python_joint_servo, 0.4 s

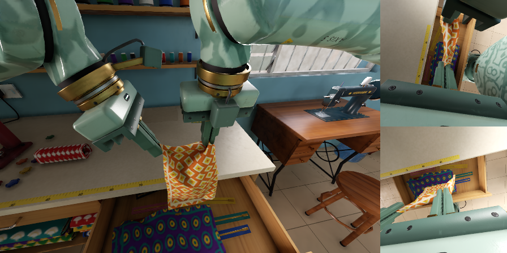R joints 140 31 -88 116 154 -114 124, 417 -89 410, 17 1 -98, 1 -100 -1, 2. L joints 120 31 -70 116 144 -100 33, 405 20 410, 1 -43 -90, -100 -1 -1, 2. Torso joints 196. Base. Head -10 35. Camera 219 -15 586, 81 -14 -57, -17 -98 0
right.servo_j([2.452, 0.532, -1.536, 2.031, 2.681, -1.986, 2.169])
right.gripper.move(0.002)
left.servo_j([2.096, 0.541, -1.215, 2.029, 2.520, -1.747, 0.572])
left.gripper.move(0.002)
torso.move(0.196)
base.move(0.000, 0.000, 0.000)
head.move(-0.174, 0.612)

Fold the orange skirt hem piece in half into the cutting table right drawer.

right.servo_j([2.461, 0.534, -1.534, 2.041, 2.687, -1.984, 2.177])
left.servo_j([2.102, 0.543, -1.213, 2.040, 2.524, -1.744, 0.581])
left.gripper.move(0.000)
base.move(-0.020, 0.000, 0.000)
head.move(-0.176, 0.612)
